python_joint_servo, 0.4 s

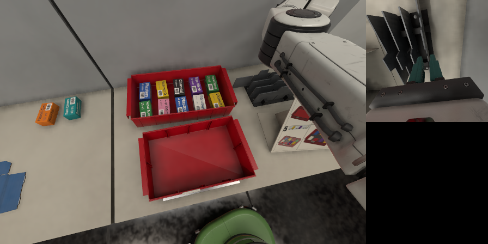R joints 17 75 89 42 -79 -79 42, 794 -437 924, 0 0 -100, 98 -21 0, 17. Torso joints 514. Base. Head -24 65. Camera 498 170 1413, 39 -17 -90, -41 -91 0
arm.servo_j([0.304, 1.305, 1.560, 0.739, -1.379, -1.384, 0.726])
arm.gripper.move(0.017)
torso.move(0.514)
base.move(0.000, 0.000, 0.000)
head.move(-0.421, 1.130)

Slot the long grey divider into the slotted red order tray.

arm.servo_j([0.354, 1.248, 1.594, 0.619, -1.394, -1.297, 0.783])
